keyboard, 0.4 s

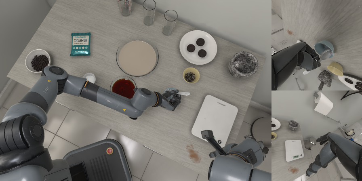R 275 647 -17, 0 100 0, 95 0 32, 96, tips 17 -13 122, 29 106 123, 6 107 125, -18 107 121. L 177 966 223, 72 32 62, -33 -63 70, 0, tips 17 -40 123, 24 -56 124, 6 -54 123, -14 -43 57. Camera 1053, -1 97 24, 100 1 0

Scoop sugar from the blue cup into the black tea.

L> d5 r3 s7 i8 q2 j4
